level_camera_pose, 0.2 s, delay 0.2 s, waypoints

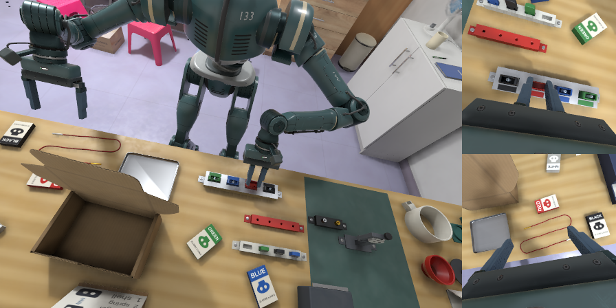R -378 495 397, -6 87 -49, -99 0 13, 110. L 187 615 283, -6 86 -51, -99 0 13, 25. Base. Camera 676, 15 84 52, 98 -18 0
R406624349494587451401500513110 L547654321494586449401500513025 B500500500

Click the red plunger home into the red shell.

R406624349494587451401500512110 L547656321494586449401500513000 B500501500
